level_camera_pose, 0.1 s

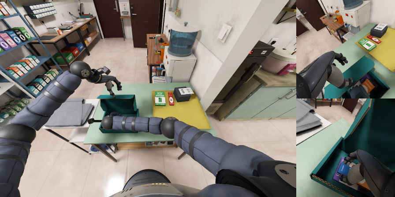R -246 653 350, -13 99 -1, -4 1 100, 33, tips 15 21 124, 23 70 125, 6 70 125, -10 43 56, -22 42 51. L -190 417 429, 25 96 -15, -23 -10 -97, 52, tips 15 -14 124, 24 -80 125, 6 -81 126, -10 -40 66, -21 -39 59. Base. Head -8 48. Camera 1487, 0 74 67, 100 0 0
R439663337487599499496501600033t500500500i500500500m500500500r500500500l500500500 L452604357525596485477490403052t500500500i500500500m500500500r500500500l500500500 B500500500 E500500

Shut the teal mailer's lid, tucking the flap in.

R438663337487599499496501600032t500499500i500501500m500501500l501499501 L453604357525596485477490403052i500501500
